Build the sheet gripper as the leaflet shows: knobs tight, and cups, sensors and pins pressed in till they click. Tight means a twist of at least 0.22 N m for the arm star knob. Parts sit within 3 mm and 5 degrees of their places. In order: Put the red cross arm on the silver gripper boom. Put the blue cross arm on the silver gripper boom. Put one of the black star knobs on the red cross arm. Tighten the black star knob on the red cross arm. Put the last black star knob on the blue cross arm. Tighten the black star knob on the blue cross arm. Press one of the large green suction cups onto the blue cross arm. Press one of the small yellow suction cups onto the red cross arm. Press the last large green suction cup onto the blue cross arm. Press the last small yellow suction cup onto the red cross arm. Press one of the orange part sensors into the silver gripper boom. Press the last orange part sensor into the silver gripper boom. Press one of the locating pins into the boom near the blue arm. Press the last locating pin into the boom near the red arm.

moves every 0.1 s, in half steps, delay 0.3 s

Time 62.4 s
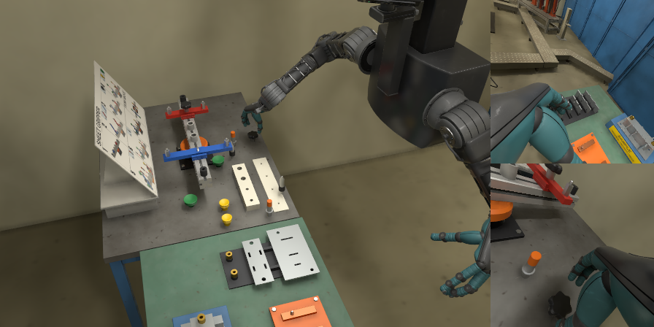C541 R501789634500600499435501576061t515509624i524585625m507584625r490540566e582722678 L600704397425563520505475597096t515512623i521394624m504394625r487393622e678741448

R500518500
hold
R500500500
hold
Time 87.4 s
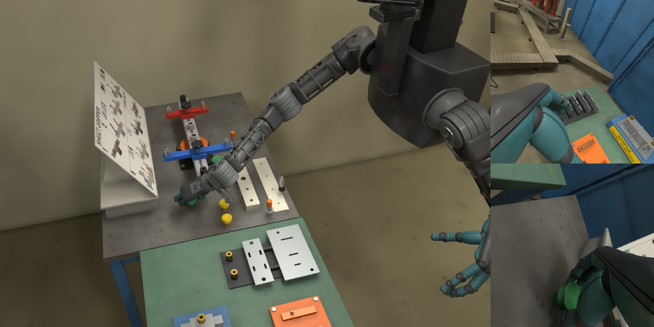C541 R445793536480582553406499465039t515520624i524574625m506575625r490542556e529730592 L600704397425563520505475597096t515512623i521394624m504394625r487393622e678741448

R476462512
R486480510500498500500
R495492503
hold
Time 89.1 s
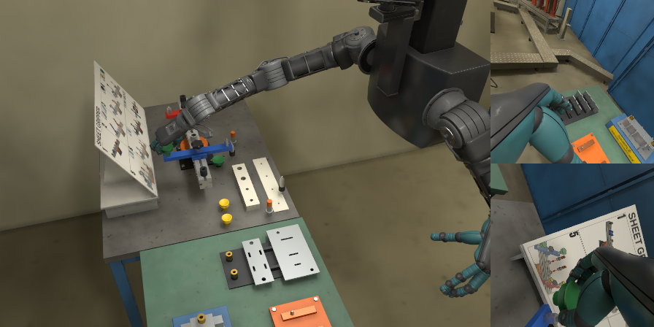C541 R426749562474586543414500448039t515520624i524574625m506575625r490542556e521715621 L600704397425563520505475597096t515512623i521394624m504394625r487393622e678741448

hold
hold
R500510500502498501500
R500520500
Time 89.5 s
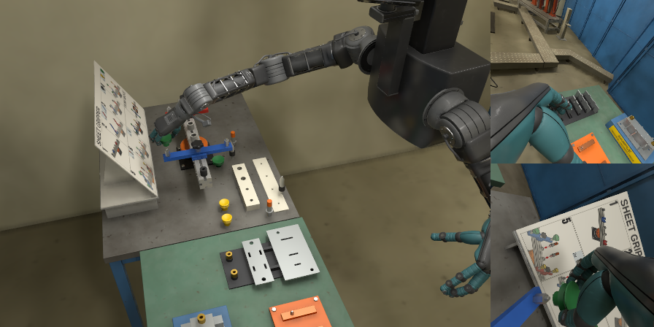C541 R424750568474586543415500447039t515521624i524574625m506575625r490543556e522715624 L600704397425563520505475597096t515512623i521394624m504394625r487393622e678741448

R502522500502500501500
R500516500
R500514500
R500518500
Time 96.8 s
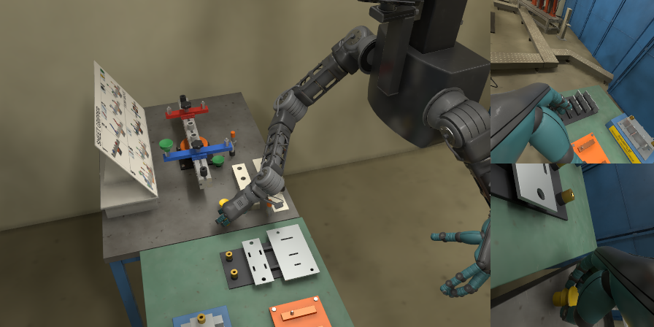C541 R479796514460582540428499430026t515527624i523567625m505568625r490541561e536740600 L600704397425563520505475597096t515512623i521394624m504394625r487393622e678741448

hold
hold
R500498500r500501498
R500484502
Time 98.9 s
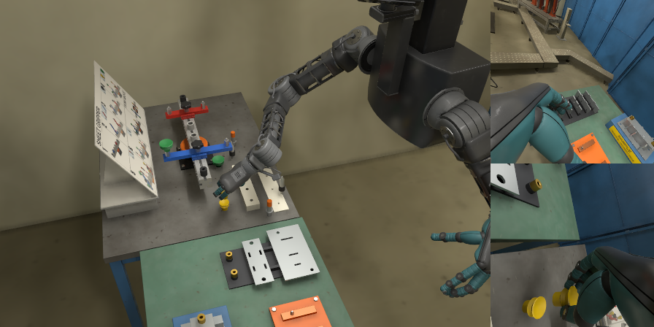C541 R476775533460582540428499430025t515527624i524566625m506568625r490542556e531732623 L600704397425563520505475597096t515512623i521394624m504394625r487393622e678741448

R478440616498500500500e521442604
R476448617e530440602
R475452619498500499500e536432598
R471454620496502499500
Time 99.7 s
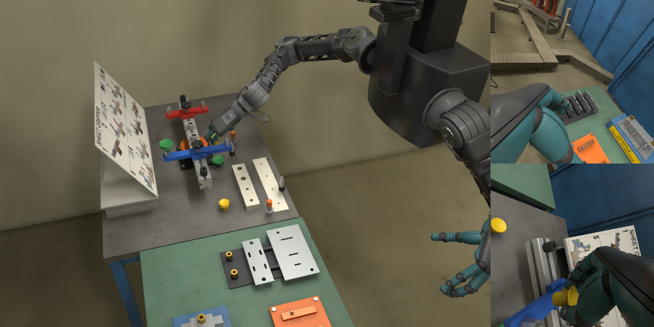C541 R466753581460584538428497431025t515527624i524566625m506568625r490542556e542708665 L600704397425563520505475597096t515512623i521394624m504394625r487393622e678741448

R468500627
R471506628498500499500
R471504628
R472504626
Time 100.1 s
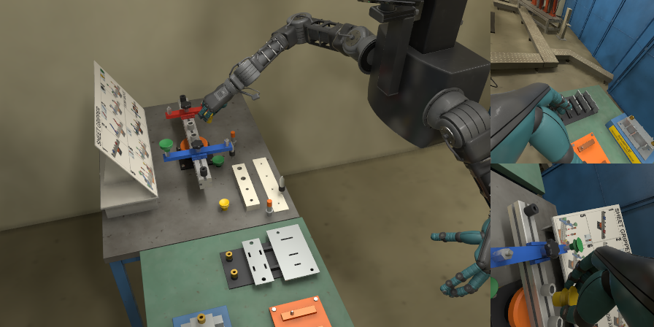C541 R459748607460584536428495431025t515527624i524566625m506568625r490542556e554692677 L600704397425563520505475597096t515512623i521394624m504394625r487393622e678741448

R474504617
R481504593
R487504565
R493504532
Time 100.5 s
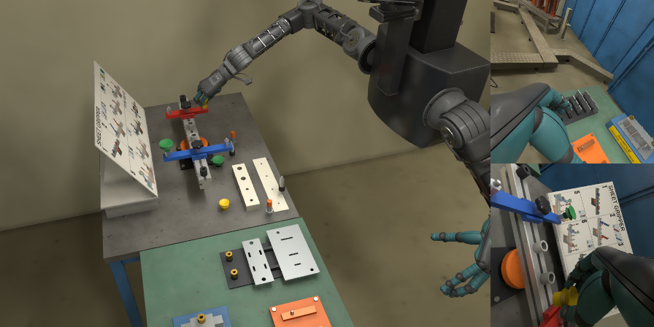C541 R453750633461585535428495431025t515527624i524566625m506568625r490542556e562682682 L600704397425563520505475597096t515512623i521394624m504394625r487393622e678741448

R496504511
hold
R500500500
R502502500
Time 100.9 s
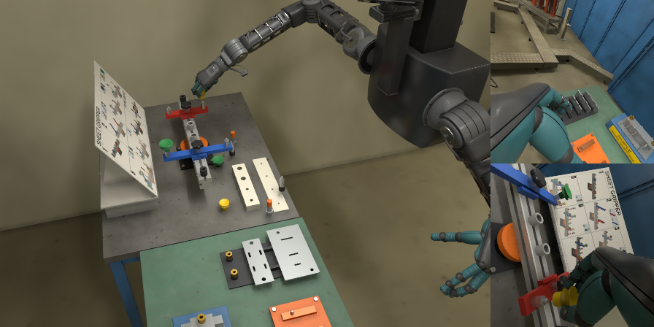C541 R450750645461585535428495431025t515527624i524566625m506568625r490542556e563680682 L600704397425563520505475597096t515512623i521394624m504394625r487393622e678741448

R502510500500500502500
R502520500
R502520500
R500514500t505538483i496478492r500501500
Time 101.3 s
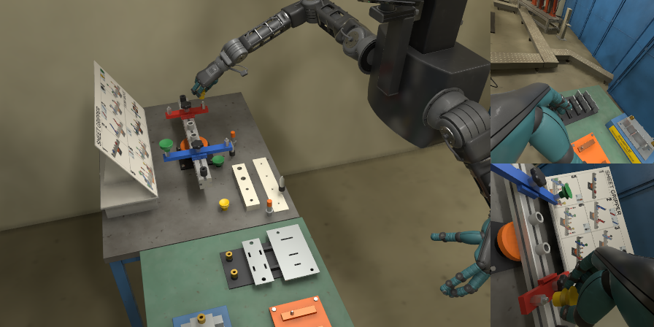C541 R450751645461585535428495431025t515527624i524566625m506568625r490542556e563680682 L600704397425563520505475597096t515512623i521394624m504394625r487393622e678741448

R500514500
R501518498
R501520498502500500500
R500518498
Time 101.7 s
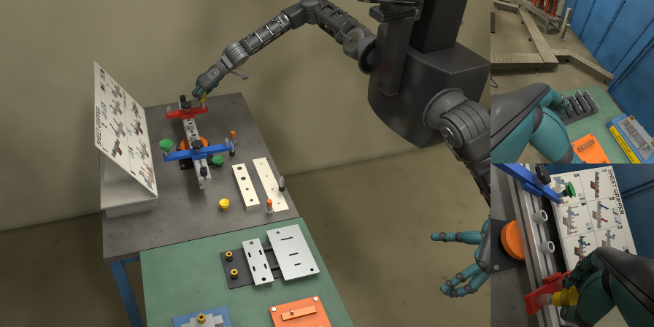C541 R451754645460585535428495431026t515527624i523566625m506568625r490543556e562681682 L600704397425563520505475597096t515512623i521394624m504394625r487393622e678741448

hold
hold
R500502500
R500498500
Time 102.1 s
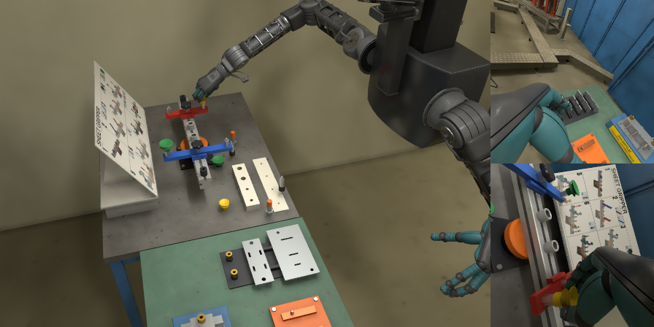C541 R451757644460584536428495431025t515526624i523566625m506568625r490543556e562682682 L600704397425563520505475597096t515512623i521394624m504394625r487393622e678741448

R500496500
hold
hold
Rt502521494i499489497m500490497
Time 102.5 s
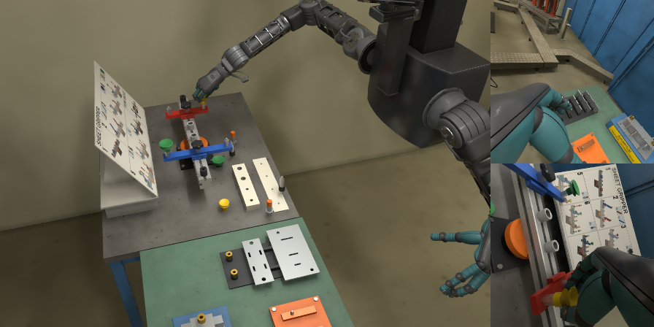C541 R451757644460584536428496431026t515526624i523566625m506568625r490543556e562682682 L600704397425563520505475597096t515512623i521394624m504394625r487393622e678741448

Rt499500500i500499500m500499500
Rt500498500i500502500m500502500
Rt500496500i499504500m500504500
Rt500492499i500509499m500509499r500499502
Rt500492500r500498506
Rt500496500i501505500m500503500r500497507
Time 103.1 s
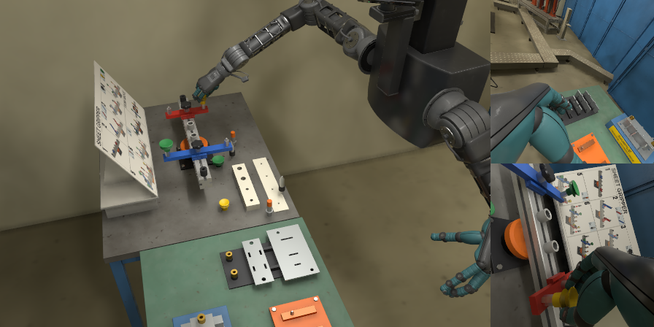C541 R451757644460584536428496431031t515523624i523568626m506570626r490543556e562682682 L600704397425563520505475597096t515512623i521394624m504394625r487393622e678741448

Rt500500501m500499500r500498506
Rr500499504
Rt500502500i500499500m500499500r500500503
hold
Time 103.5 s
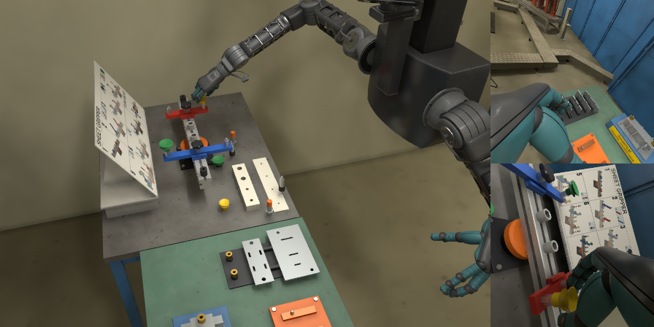C541 R451756644460584536428495431045t515516624i523576625m506577625r490540562e562682682 L600704397425563520505475597096t515512623i521394624m504394625r487393622e678741448

hold
R503482497500498500500t500489500i500511500m500511500
R510464489500492500500t500488500
R527462473500480500500
R541478457500468500500
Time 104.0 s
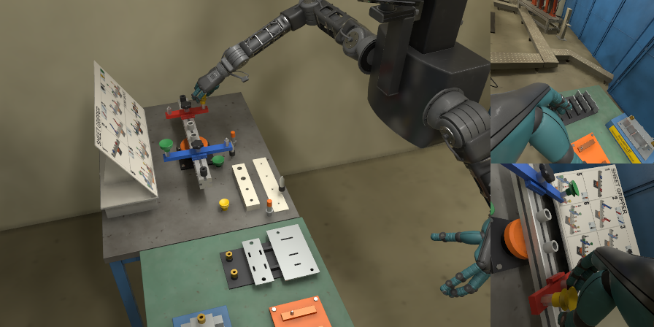C541 R451756644460584536428496431042t515518624i523575625m506576625r490540566e562681682 L600704397425563520505475597096t515512623i521394624m504394625r487393622e678741448

R547502456500464500500
R544520461500462502500
R541528466502462501500
R538528468502464500500
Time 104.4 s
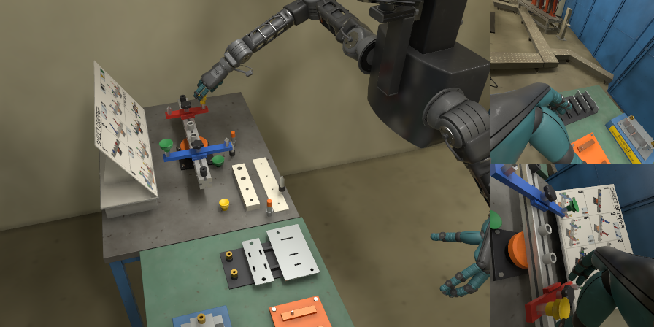C541 R457750638454584529441495420064t515507624i523586625m506586625r490540566e566674683 L600704397425563520505475597096t515512623i521394624m504394625r487393622e678741448

R532526472502468500500
R527526473500468500500
R525524474500468500500
R527524473500468502500
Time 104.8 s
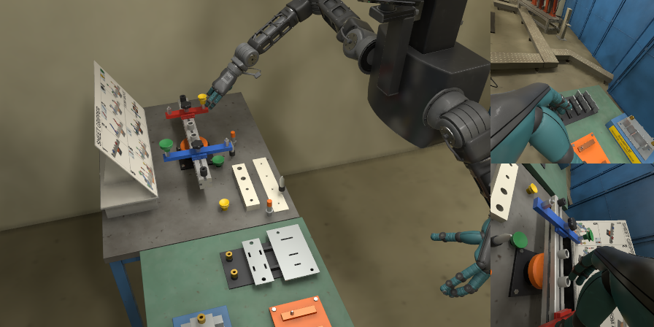C541 R465755631448584517463496407065t515507624i523586625m506586625r490540566e567672683 L600704397425563520505475597096t515512623i521394624m504394625r487393622e678741448

R531534464502458501500
R535546447502442501500
R527558434502432501500
R518568428502428501500
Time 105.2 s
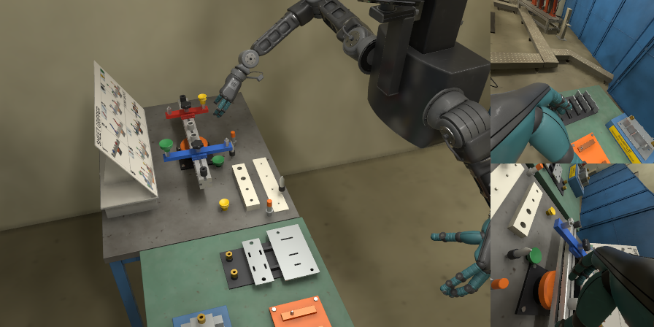C541 R471760625444583505485497401065t515507624i523586625m506586625r490540566e568678684 L600704397425563520505475597096t515512623i521394624m504394625r487393622e678741448

R506576429502434501500
R496580431502442501500
R491570445502458501500
R486552460500476500500
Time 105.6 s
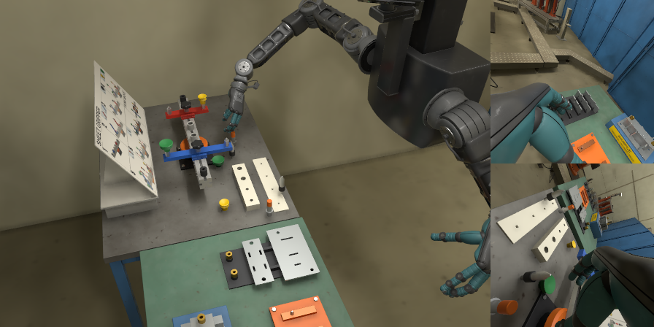C541 R476773610447582480533498406065t515507624i523586625m506586625r490540566e557690679 L600704397425563520505475597096t515512623i521394624m504394625r487393622e678741448

R489530480
hold
hold
R500500502
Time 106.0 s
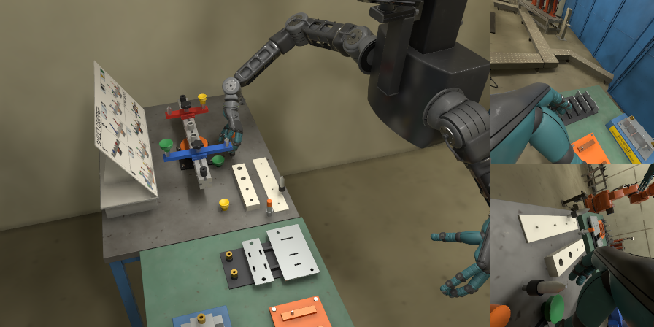C541 R474786599454582467557499418065t515507624i523586625m506586625r490540566e548701671 L600704397425563520505475597096t515512623i521394624m504394625r487393622e678741448

hold
hold
R490516492
R480532484
R476536479
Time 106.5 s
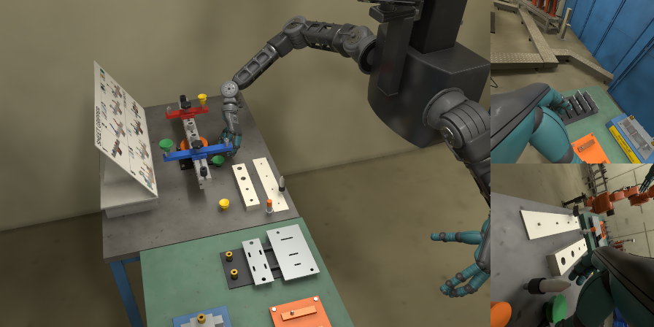C541 R474787599454582467556499417065t515507624i523586625m506586625r490540566e548701671 L600704397425563520505475597096t515512623i521394624m504394625r487393622e678741448

R478532485
R481530488
R483528488
R488516491
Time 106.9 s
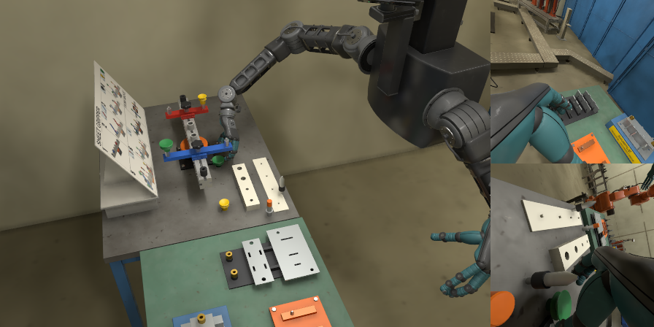C541 R470792595454582467556499417065t515507624i523586625m506586625r490540566e544707666 L600704396425563520505475597096t515512623i521394624m504394625r487393622e678741448

R495506497
hold
hold
Rt500507500i500494500m500494500
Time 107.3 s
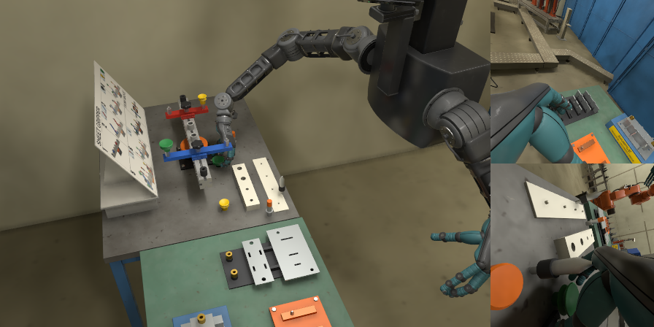C541 R467797593454582467556499417065t515507624i523586625m506586625r490540566e541710663 L600704396425563520505475597096t515512623i521394624m504394625r487393622e678741448

Rt500513500i500488500m500488500
Rt500513500i500488500m500488500
Rt500511500i500488500m500488500
Rt500498500i500495500m500501500
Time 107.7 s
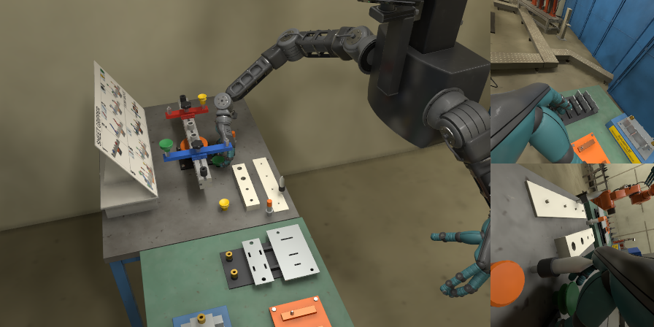C541 R467797594454582467556499417058t515510624i523583625m506583625r490540566e542710663 L600704397425563520505475597096t515512623i521394624m504394625r487393622e678741448

Rt501506499i500497499m500497499
Rt502524494i499491497m500490496r500500498
Rt504539488i498484496m499482494r500500497
Rt504541486i498481495m499481493
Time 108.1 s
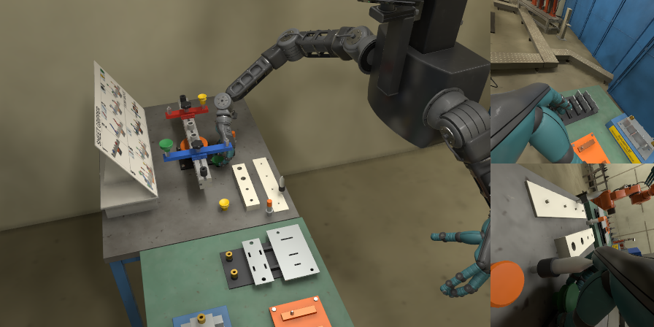C541 R467797594454582467556499417044t515515625i524573626m506575626r490540566e542710663 L600704397425563520505475597096t515512623i521394624m504394625r487393622e678741448

Rt504541485i498478494m499478492r500500497
Rt503540485r500500497
hold
Rr500501497
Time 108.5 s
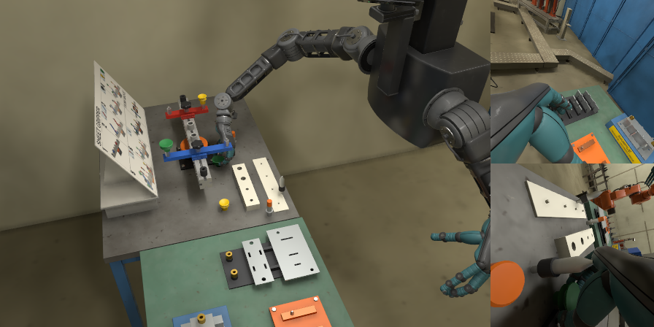C541 R467797594453582467556499417039t516520624i524573625m506575625r490540563e542710663 L600704397425563520505475597096t515512623i521394624m504394625r487393622e678741448

hold
hold
Rr500501498
hold
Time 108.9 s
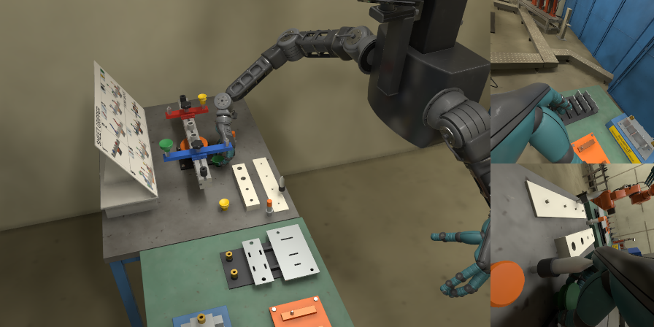C541 R467797594453582467556499417038t515520624i524572625m505574625r490541558e542710663 L600704397425563520505475597096t515512623i521394624m504394625r487393622e678741448

hold
R500496502r500501499
R503482505
R507466511
R507448521500504500500
R505440530500506500500
R503444530500510500500
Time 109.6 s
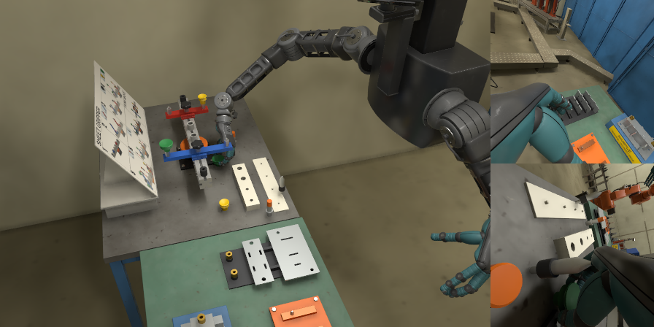C541 R468795594453582467556499417038t515520624i524572625m505574625r490543556e543708665 L600704397425563520505475597096t515512623i521394624m504394625r487393622e678741448

R503458522500510500500
R502476510
R501492504500502500500
hold
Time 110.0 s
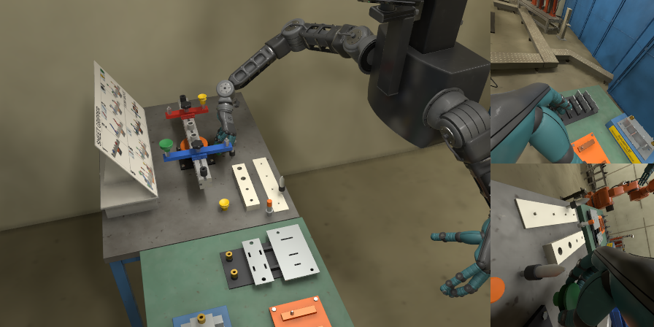C541 R469783600452582470552499414038t515520624i524572625m505574625r490543556e547701671 L600704397425563520505475597096t515512623i521394624m504394625r487393622e678741448

R500500500
R502496500
R503478503
R504456507500502500500
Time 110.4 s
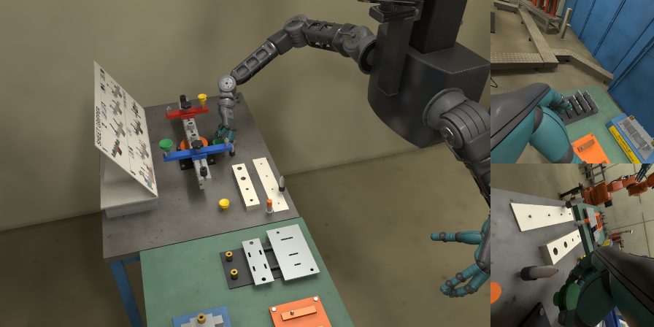C541 R469781601451582471550499413038t515520624i524572625m505574625r490543556e548700672 L600704397425563520505475597096t515512623i521394624m504394625r487393622e678741448

R508426500501514498500
R515406486503528497500
R522404470503538495500
R526412461503540495500
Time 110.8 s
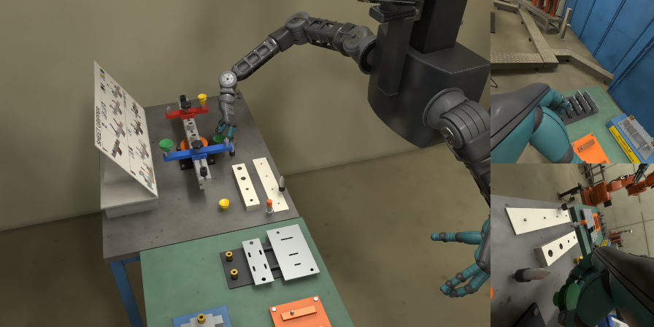C541 R470773601450583473547500412038t515520624i524572625m505574625r490543556e551695675 L600704397425563520505475597096t515512623i521394624m504394625r487393622e678741448

R527424448503540495500
R524436437503538495500
R520452429501534496500
R512482440500522498500
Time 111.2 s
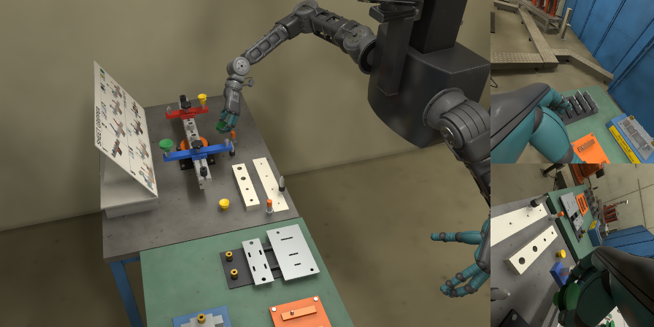C541 R475754595448585490521502402038t515520624i524572625m505574625r490543556e557687679 L600704397425563520505475597096t515512623i521394624m504394625r487393622e678741448

R506508455500510498500
R503514477
hold
hold
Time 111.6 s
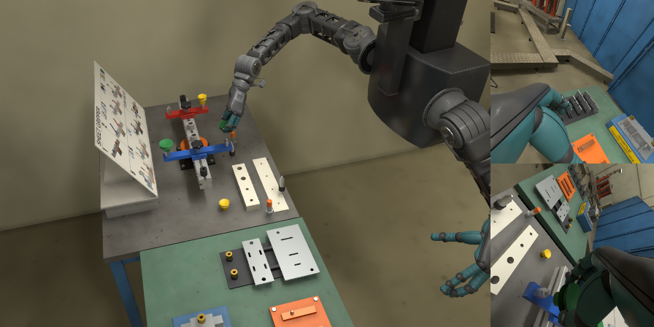C541 R478749583448586500505502400038t515520624i524572625m505574625r490543556e553690677 L600704397425563520505475597096t515512623i521394624m504394625r487393622e678741448

hold
hold
R500510500500500502500
R500520502
R502520500
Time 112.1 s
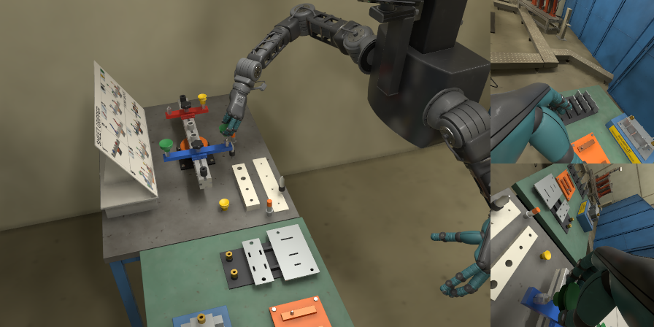C541 R478750582449586500504502400038t515520624i524572625m505574625r490543556e553690677 L600704397425563520505475597096t515512623i521394624m504394625r487393622e678741448

R500514500
R500514500
R500518500
R502518500
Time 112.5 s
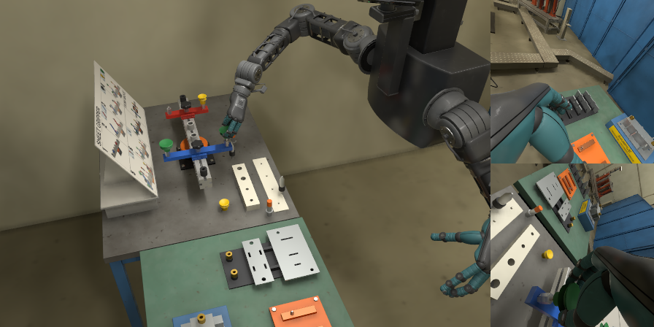C541 R478753582448585500504502400038t515520624i524572625m505574625r490543556e552691676 L600704397425563520505475597096t515512623i521394624m504394625r487393622e678741448

R502516500
hold
hold
hold
